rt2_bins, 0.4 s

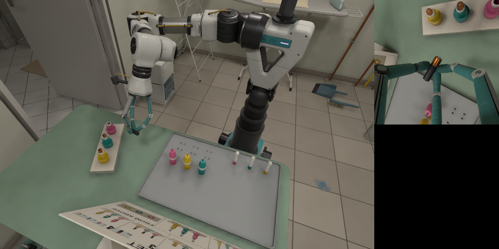R 572 -324 152, 37 -3 -93, -93 0 -37, 7, tips 0 -19 199, 5 3 199, -4 3 199. Base. Camera 912 95 704, -60 -35 -72, -51 86 1

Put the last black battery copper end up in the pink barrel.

0 134 91 132 81 111 164 250 128 128 128 128 128 128 128 128 128 128 128 128
